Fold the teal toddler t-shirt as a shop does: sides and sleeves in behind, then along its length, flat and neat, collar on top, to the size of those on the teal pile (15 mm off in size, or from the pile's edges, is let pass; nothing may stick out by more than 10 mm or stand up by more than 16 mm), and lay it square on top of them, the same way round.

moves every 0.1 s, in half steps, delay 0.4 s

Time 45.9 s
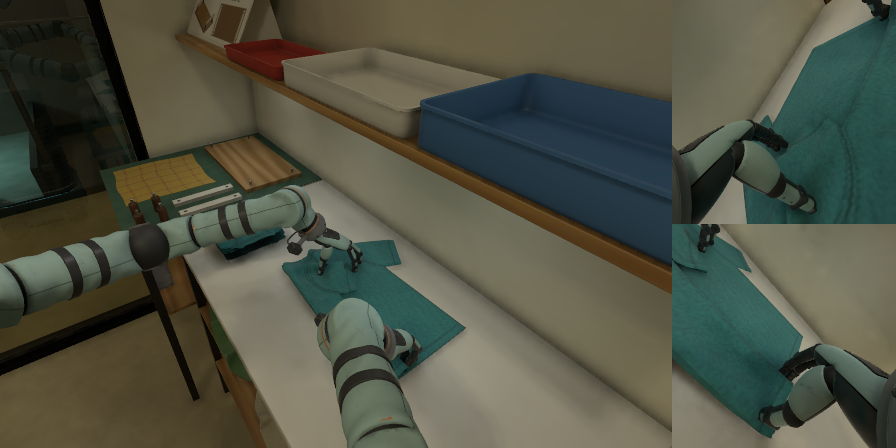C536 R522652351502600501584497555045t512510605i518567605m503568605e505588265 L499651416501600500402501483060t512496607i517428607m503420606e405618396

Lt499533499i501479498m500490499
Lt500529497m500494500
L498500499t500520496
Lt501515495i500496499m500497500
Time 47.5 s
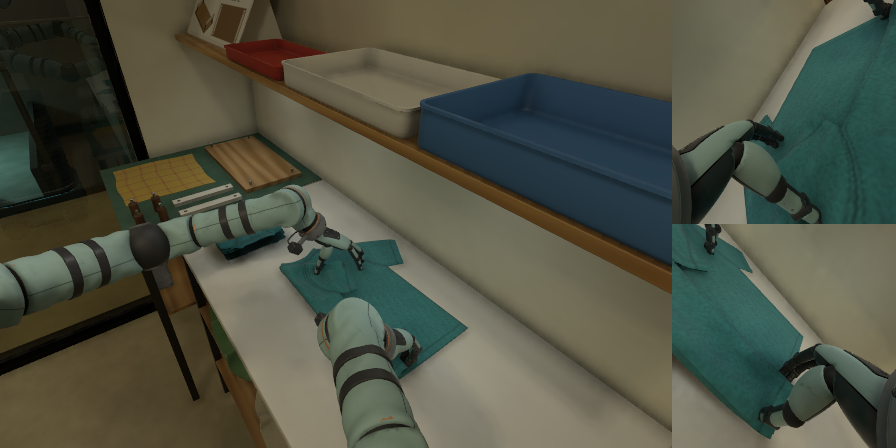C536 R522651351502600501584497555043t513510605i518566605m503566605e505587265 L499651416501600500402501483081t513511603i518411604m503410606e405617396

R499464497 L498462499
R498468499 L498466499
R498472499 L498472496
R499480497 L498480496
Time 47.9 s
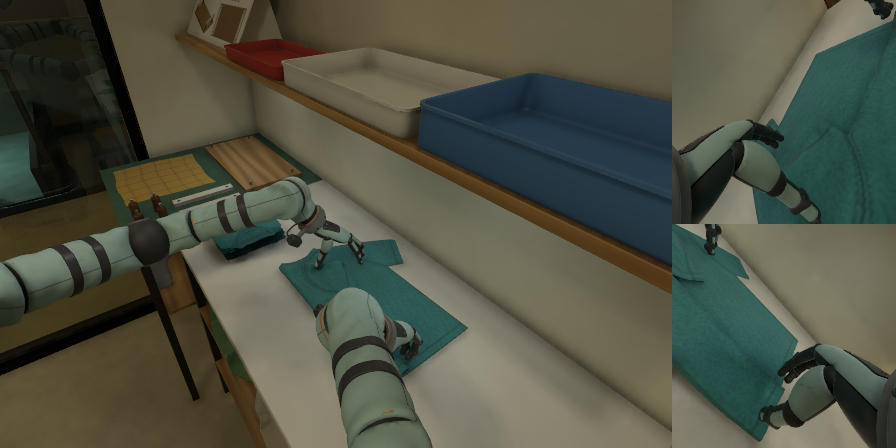C536 R522645351503600501584497554046t512510605i518568605m503568605e505583264 L499645416501600500402502483081t513510603i518411604m503410605e405614396

hold
hold
hold
hold
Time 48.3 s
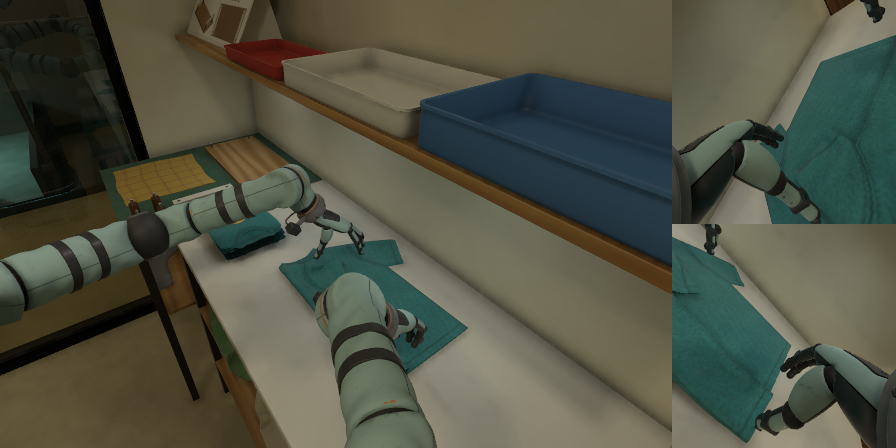C536 R522639351503600501584497555060t512503605i518576605m503576605e504580263 L499639416501600500402502483081t513510603i518411604m503410605e406612397

R495498497 L495496497 B502500500
R493496493 L493496493 B503500500
R493498493 L491498492 B505500500
R489498491 L487498490 B506500500
R486498489 L486496489 B507500500
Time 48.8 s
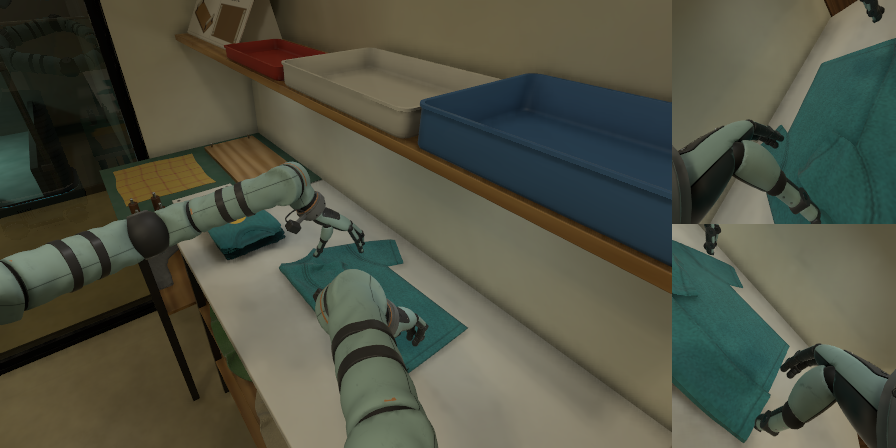C536 R522638351502600501584497555061t512503605i518576605m503576605e504580263 L499639416501600500402501483081t513510603i518411604m503410605e406612397

R482498487 L484496488 B509500500
R482496487 L482496487 B511500500
R482498487 L481498486 B511500501
R479498485 L479498485 B512500501
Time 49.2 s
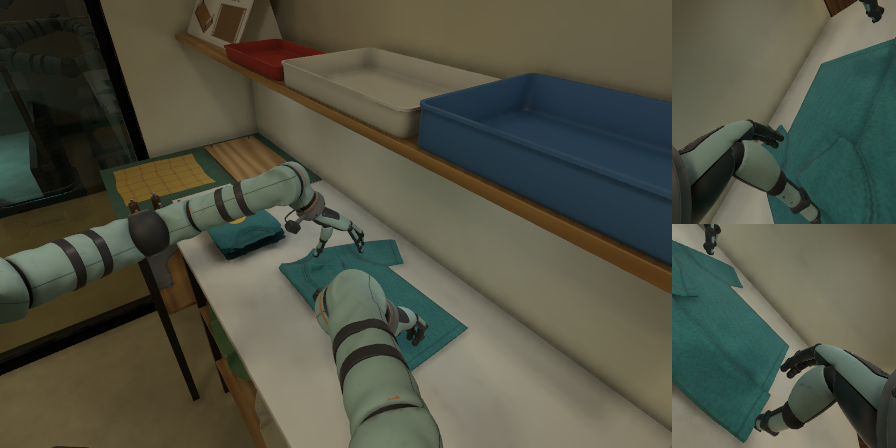C536 R522638351503600501584497555061t513503605i518576605m503576605e507579263 L499639416501600501402502483081t513510603i518411604m503410605e405613400

R477496481 L477496481e480500509 B513500500
R477496481 L475496480 B514500500
R475496480 L475496480 B515500500
R474498481 L474498481 B516500500
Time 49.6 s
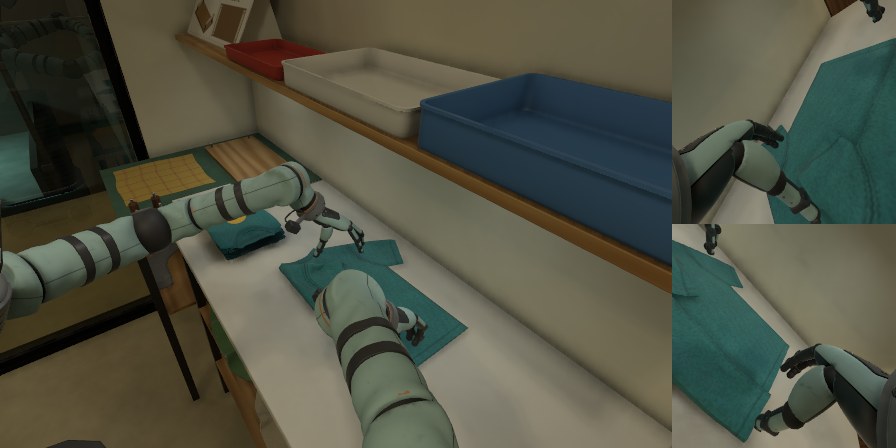C536 R522638351503600502584497555061t513503605i518576605m503576605e511578264 L499639416502600501402502482081t513510603i518411604m503410605e404614405

R473498479 L472498480 B516500500
R473498479e504504490 L473496479 B516500501
R471496478 L473494479 B516500501
R471496478 L471496478 B517500500
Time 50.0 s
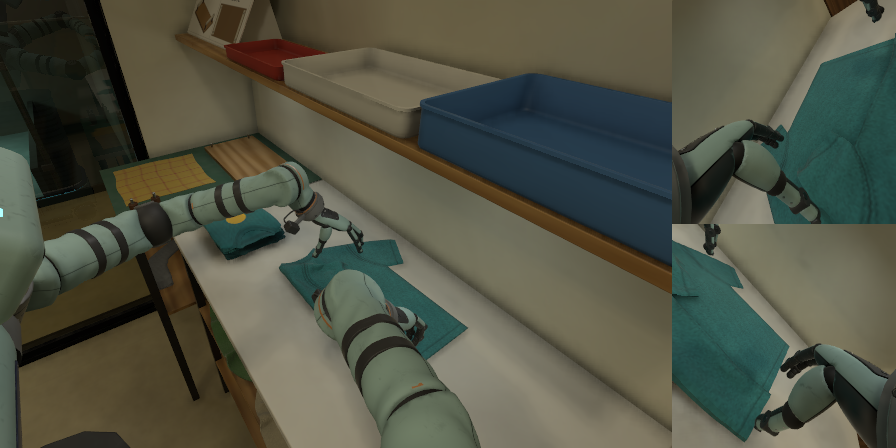C536 R522638351503600502584497555061t513503605i518576605m503576605e515576265 L499638416502600501402502482081t513510603i518411604m503410605e404614409

R473498479 L470498479 B517500500
R474498481 L475498480 B516500500
R472498480 L475496480 B516500500
R473496479 L473494479 B515500500
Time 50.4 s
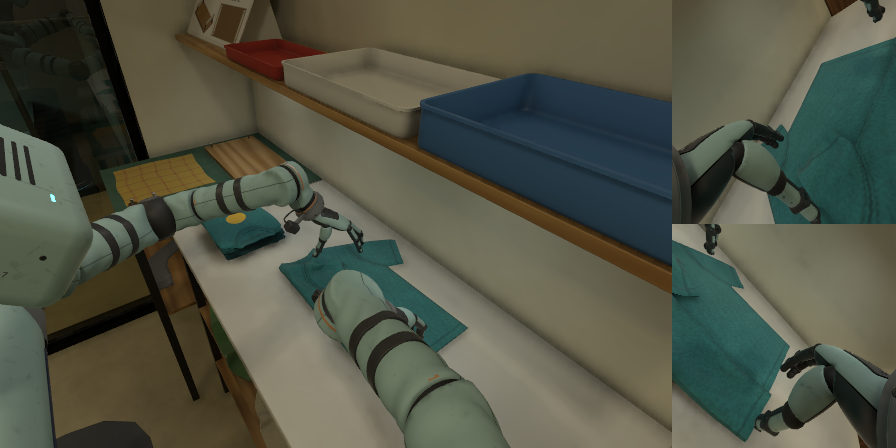C536 R522638351503600502584497555061t513503605i518576605m503576605e523575268 L499638416502600501402502482081t513510603i518411604m503410605e404614417

R477496481 L474496481 B514500501
R477496481 L476498483 B514500501
R477498484 L477496484 B514500500
R481498486 L482498484 B512500500
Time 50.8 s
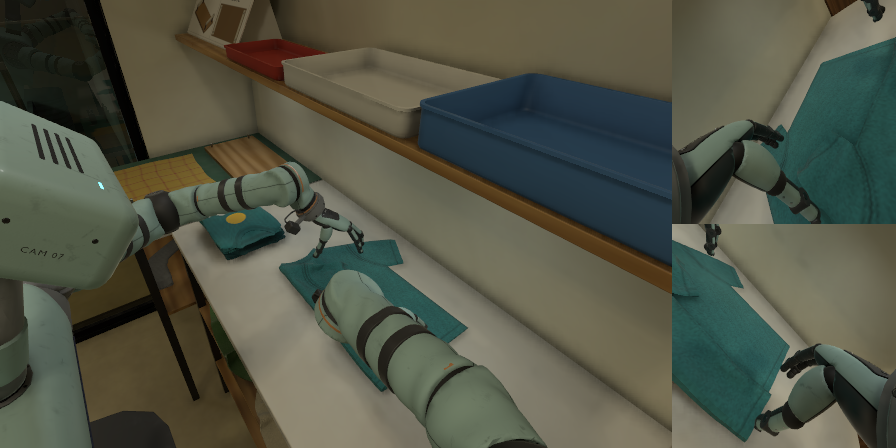C536 R522638351503600502584497555061t513503605i518576605m503576605e528574270 L499638416502600501402502482081t513510603i518411604m503410605e404614421

R481498486 L482498484 B511500500
R481496486 L481494486 B510500500
R485496486 L484496488 B509500500
R488498488 L487498490 B507500500
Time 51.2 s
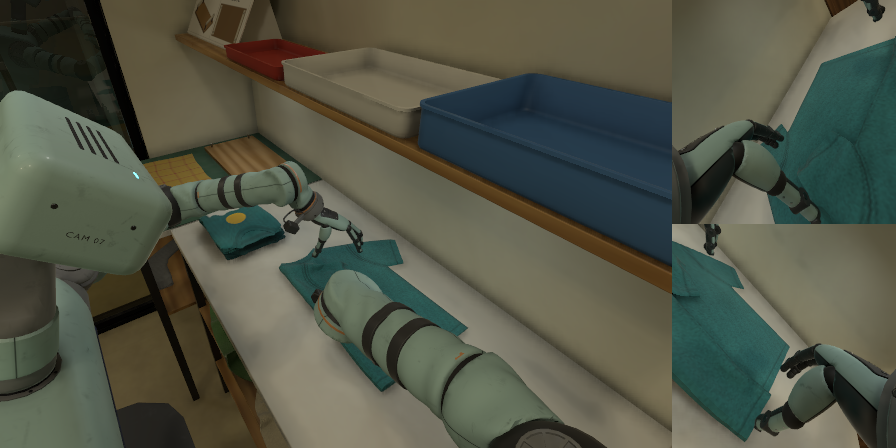C536 R522638351503600502584497555061t513503605i518576605m503576605e534573273 L499638416502600501402502482081t513510603i518411604m503410605e404613426

R491498492 L491496492 B506500500
R490496494 L493496493 B504500500
R493496496 L494496494500502500500 B503500500
R496496495
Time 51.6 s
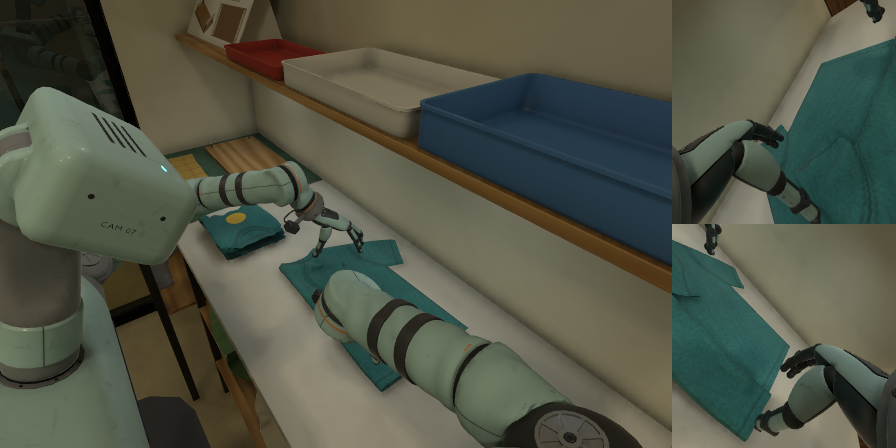C536 R522638351503600501584497555061t513503605i518576605m503576605e536572274 L499638416502600501402502482081t513510603i518411604m503410605e405613429

hold
hold
Rm500499500 Lt500498501i500503501m500501500
R505496503t500503500i500498500 L505496503m500503500
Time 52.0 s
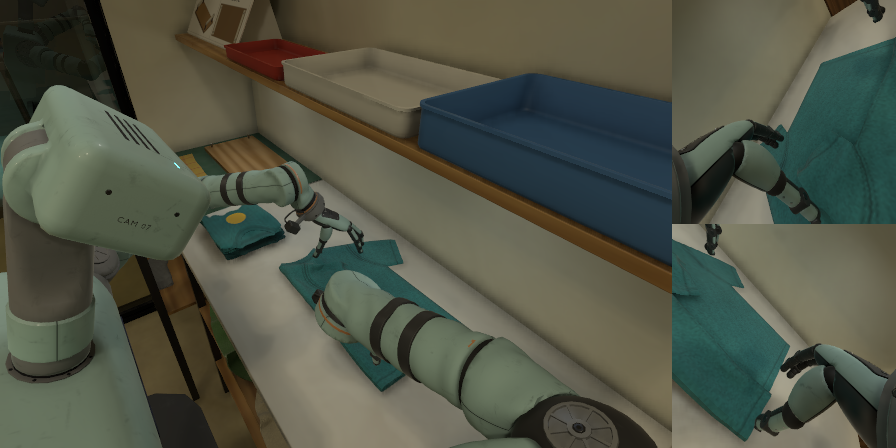C536 R522638351503600501583497555061t513503605i518576605m503576605e538572276 L499638416502600500401502483081t513510603i518411604m503410605e405612430

R512494507t501513500i500492500m500496500 L512494507t500497501i500505501
R517492511t500504500i500496500m500496500 L517492511t500497501m500504500
R520492513t500506500i500496500m500496500 L520490513t500495501i500506501m500502500
R521492515499498502500t501517497i500488499m500491499 L524490515500502500500t500482503i499513502m500506501
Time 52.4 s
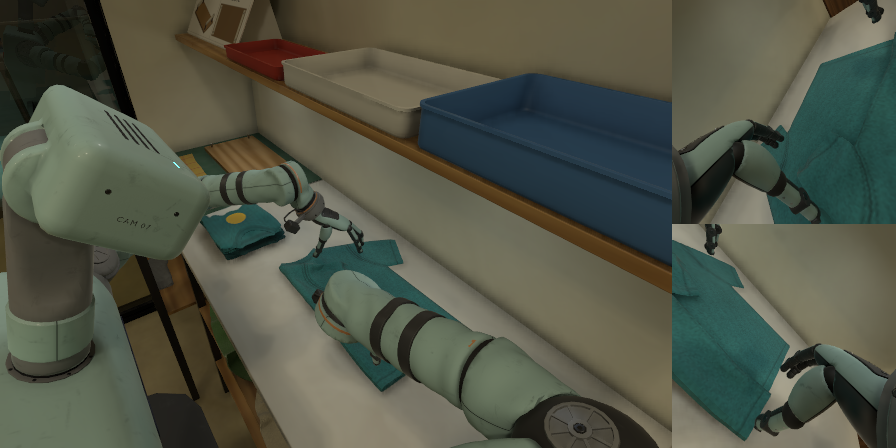C536 R523638351503600501584497555060t512503605i518576605m503575605e538572276 L499638417502600500401502483081t513508604i518413605m503411605e406612430

R523490516t500502500i500496500m500496500 L526490516t500496500i500505500m500504500
R527492517t500504500i500496500m500497500 L527490517t500500499m500504500
R529492518t499495500m500498500 L529490518502500501500i500500499m500503499
R528492520t500498500m500497500 L531492519502502501500t500500499m500504500
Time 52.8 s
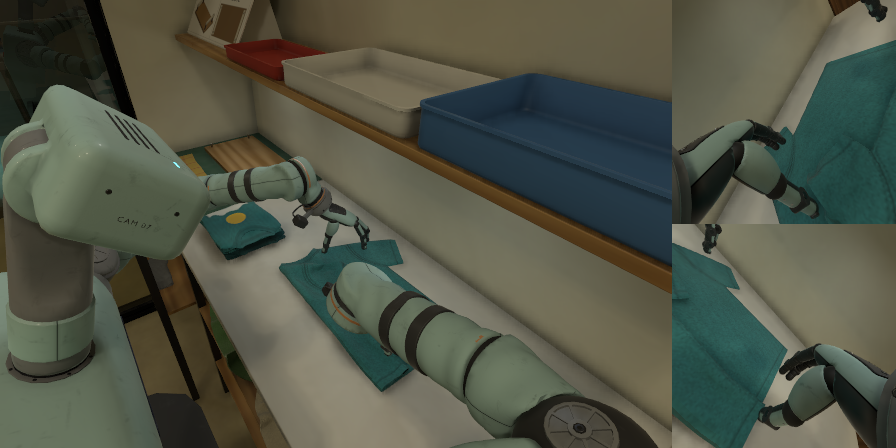C536 R526637354502600501583498555047t513511605i518570605m503571605e538572276 L503637419501600500401501483075t513504605i518418606m503415605e409612430

R530494521502498501500t500501500i500498500 L531494519t500498500i500505500m500505500
R530494521501498503500m500500501 L531494519t500497500m500505500
R530494521t501513498i500492499m500497500 L531494519500500500500t500494500i500505500m500505500
R528494520t500503500i500497500m500495500 L529494518t500497500i500504500m500505500
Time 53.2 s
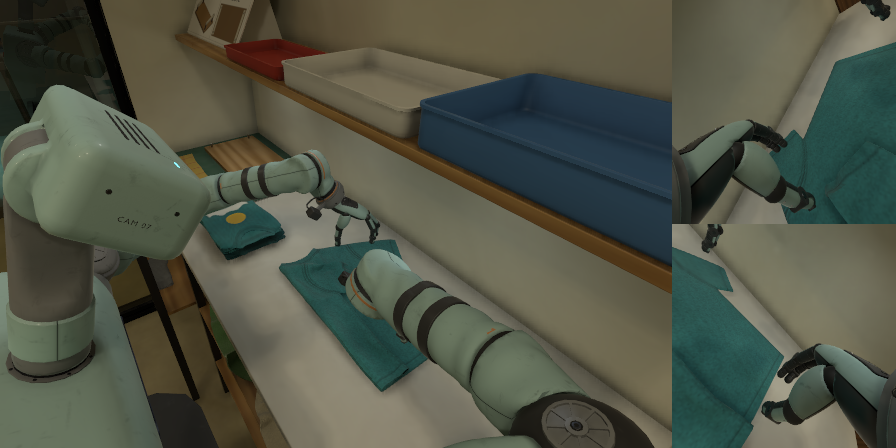C536 R533636359501600500583499556037t513515604i518564605m503565605e538573277 L511636424500600500401500485066t513500605i518424605m503421605e417612428

R528496520500498500500t500503500i500497500m500497500 L529494518t500495500i500505500m500505500
R526496519t501512497i500491498m500494499 L527494517501502498500i500504500m500505500
R526498519501498498500t499502501i500496500m500496500 L526496516t500495500i500505500m500505500
R524500517t499500501m500495500 L524498515t500491500i500504500m500505500
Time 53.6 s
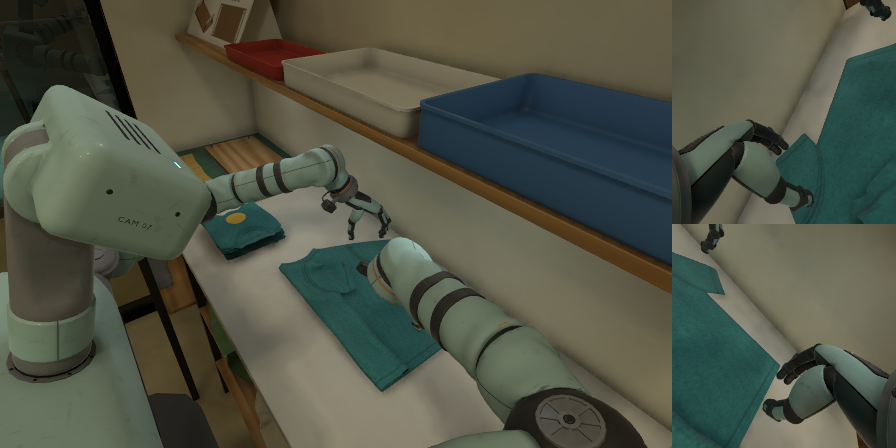C536 R540635364500600500583500556025t513523604i518558605m504562605e538574279 L517636429500600499401499485055t513495605i518430605m503427605e424612426

R523502516t499499500i500500501m500499500 L522502514t500495500i500505500m500505500
R521504515500498500500t501513496i500491498m500495499 L520504513503502499500t500495500i500505500m500505500
R520508513t500499500i500501500m500499500 L519508512t500496500i500505500m500505500
R519512512i500503500 L517510511t500496500i500504500m500506500
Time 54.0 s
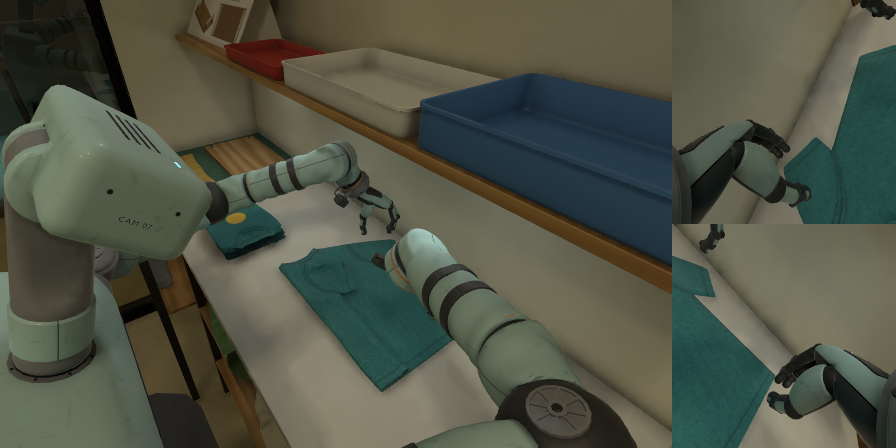C536 R546636369500600500582500557017t513526604i518554605m504557605e537576282 L524636433500600499401500486044t513490605i518435605m503433606e430611424

R517514511i500505501m500501501 L515512509t500495500i500505500m500505500
R514514511501498498500 L514514508t500495500i500505500m500506500
R511514509 L511514505t500494500
R510514506 L509512505t500496499m500502499
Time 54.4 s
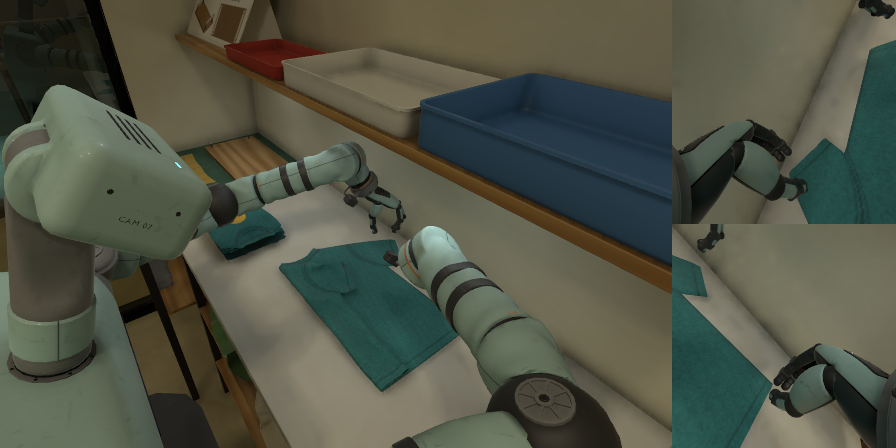C536 R551638372500600499581501558013t513528603i518553605m504555605e537579285 L528638436500600500401500487032t513484605i518441605m503439606e435611421

R509512505 L507512504500502500500t500488497i500507498m500504499
R507508504 L505510503t499498500i501500500m500501500
R505506503502498501500 L504506500i500498500
Lm500499500
